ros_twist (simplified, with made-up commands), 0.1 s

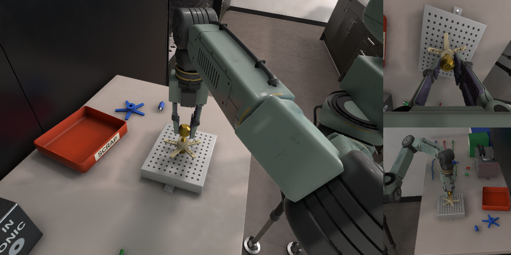R 576 -59 124, 0 0 -100, -100 -3 0, 28. Base. Camera 583 367 511, -4 -74 -67, -100 -3 9

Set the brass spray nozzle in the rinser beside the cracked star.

twist: {linear: {x: -0.055, y: 0.125, z: 0.043}, angular: {x: 0.01, y: 0.02, z: 0.17}}
gripper: {position: 0.000}
cmd_vel: {linear: {x: 0.000, y: 0.000}, angular: {z: 0.00}}
